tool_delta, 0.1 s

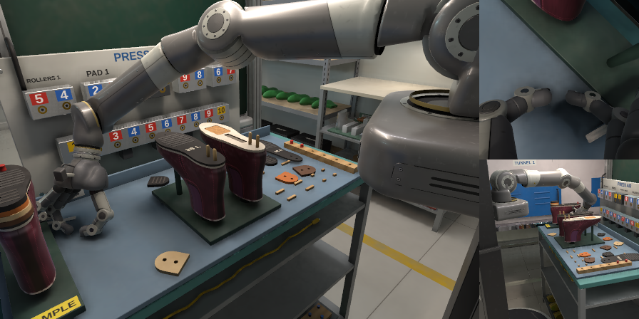R -395 457 581, -12 86 -49, -99 -6 14, 19, tips 0 -22 158, 30 123 159, 0 20 160, -30 123 158. Base. Camera 479, -1 42 91, 100 2 0

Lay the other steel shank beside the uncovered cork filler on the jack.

R496493499501500500499t500500500i500502498m500500500r500502498 B500500500
